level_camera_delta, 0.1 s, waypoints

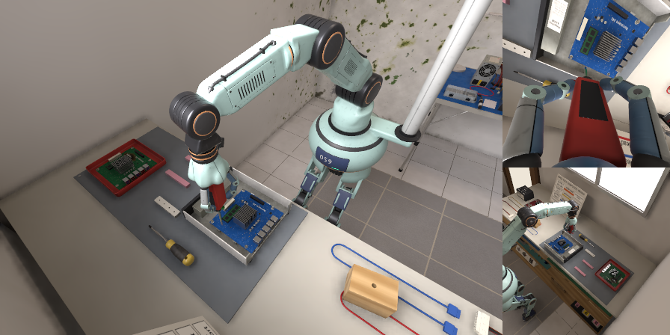R -106 519 392, 3 100 -2, 74 -3 -67, 42, tips 0 -26 146, 27 16 146, -25 15 146. Base. Camera 703, -2 72 69, 100 3 0

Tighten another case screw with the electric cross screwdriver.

R463513528501520500486t501518493i471483485m526491488 B500500500
